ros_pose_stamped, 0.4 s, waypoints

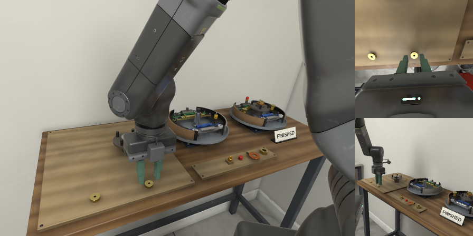R 240 338 32, 0 0 -100, 59 -81 0, 31. Base. Camera -142 242 386, 90 9 -43, 15 -99 9
pose: {position: {x: 0.2404, y: 0.3378, z: 0.0318}, orientation: {x: -0.951, y: -0.308, z: -0.001, w: 0.002}}
gripper: {position: 0.0309}
base: {forward: 0.0000, left: 0.0000, turn_left: 0.000}

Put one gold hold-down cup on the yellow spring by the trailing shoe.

pose: {position: {x: 0.2407, y: 0.3367, z: 0.0141}, orientation: {x: -0.952, y: -0.306, z: 0.000, w: 0.000}}
gripper: {position: 0.0314}
base: {forward: 0.0001, left: -0.0001, turn_left: -0.001}
